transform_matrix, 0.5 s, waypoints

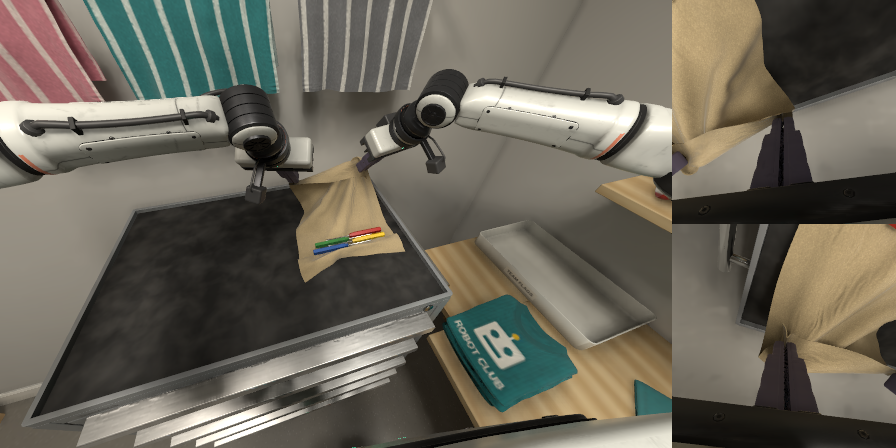R 648 -151 1072, 60 26 -76, -40 92 -1, 2. L 623 28 1071, 65 -11 -76, 17 98 1, 2. Base. Head -8 45. Camera 150 -11 1373, 70 -10 -71, -14 -99 0
right matrix: -0.690 -0.401 0.602 0.648 -0.309 0.916 0.257 -0.151 -0.654 -0.008 -0.756 1.072; gripper: 0.002
left matrix: -0.743 0.175 0.646 0.623 0.136 0.985 -0.111 0.028 -0.655 0.005 -0.756 1.071; gripper: 0.002
base: 0.000 0.000 0.000
head: -0.139 0.787

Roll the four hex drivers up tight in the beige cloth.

right matrix: -0.648 -0.412 0.640 0.697 -0.295 0.911 0.288 -0.147 -0.702 -0.002 -0.712 1.020; gripper: 0.003
left matrix: -0.699 0.193 0.689 0.671 0.140 0.981 -0.133 0.031 -0.702 0.003 -0.713 1.020; gripper: 0.003
head: -0.139 0.784
